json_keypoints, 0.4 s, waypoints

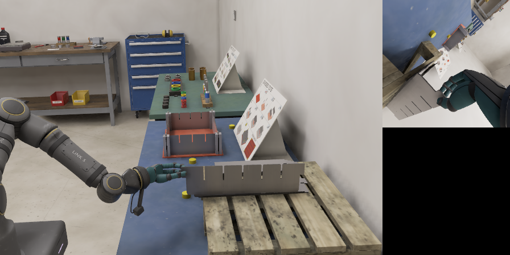R 489 302 959, 100 -1 0, 1 100 0, 10, tips 12 28 104, 20 51 105, 5 51 105. Base. Camera 490 -741 1444, 3 95 -32, 100 -4 -3
{"arm": {"points": [369.4, 303.3, 958.3, 489.3, 287.1, 958.6, 489.5, 317.3, 958.5], "thumb": [12.2, 28.1, 104.2], "index": [19.8, 50.7, 105.0], "middle": [5.4, 51.1, 105.2]}, "base": [0.0, 0.0, 0.000]}

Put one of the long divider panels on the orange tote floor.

{"arm": {"points": [400.3, 304.9, 1005.2, 509.7, 286.7, 957.0, 510.6, 317.2, 957.1], "thumb": [13.2, 26.8, 104.2], "index": [19.8, 50.3, 105.1], "middle": [5.4, 51.2, 105.2]}, "base": [0.0, -0.1, 0.000]}
